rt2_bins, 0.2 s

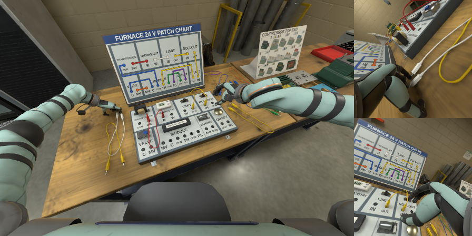R 483 -169 207, 18 35 -92, 98 -6 17, 37, tips 13 14 104, 20 64 105, 6 64 105. L 552 375 7, -1 0 -100, -29 96 0, 36, tips 13 -6 94, 12 -73 95, 5 -37 62. Base. Head 0 49. Camera 120 0 569, 58 0 -81, 0 -100 0

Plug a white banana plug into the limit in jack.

0 128 128 128 128 128 128 137 128 128 128 128 128 128 128 128 128 127 128 125 127 127 128 149 128 127 129 128 130 129 128 128 128 128 128 128 128 128
